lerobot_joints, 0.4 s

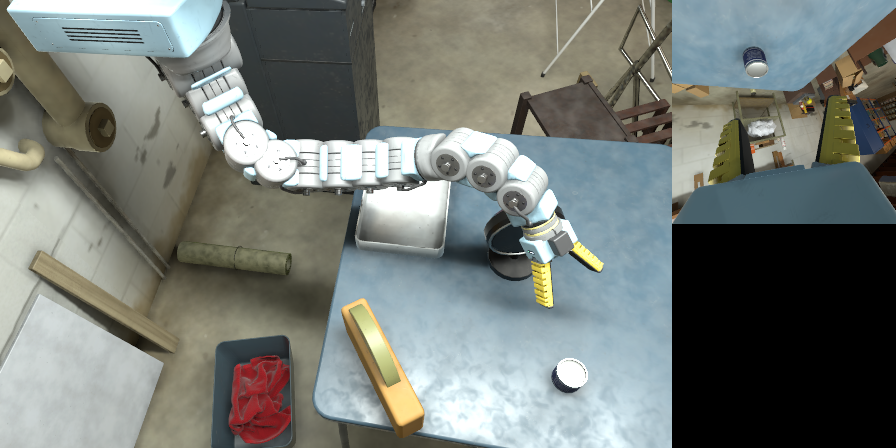R joints 47 19 -29 13 -54 -27 -147, 861 -260 930, 54 -48 -70, 72 69 9, 91. Torso joints 134. Camera 607 -733 1888, -19 49 -85, 98 19 -11
{"j1.pos": 47.3, "j2.pos": 19.3, "j3.pos": -29.2, "j4.pos": 13.3, "j5.pos": -53.6, "j6.pos": -26.7, "j7.pos": -146.6, "grip.pos": 99, "t1.pos": 134.2}

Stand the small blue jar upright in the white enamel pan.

{"j1.pos": 57.8, "j2.pos": 17.4, "j3.pos": -29.0, "j4.pos": 11.9, "j5.pos": -44.4, "j6.pos": -21.8, "j7.pos": -159.1, "grip.pos": 99, "t1.pos": 134.1}
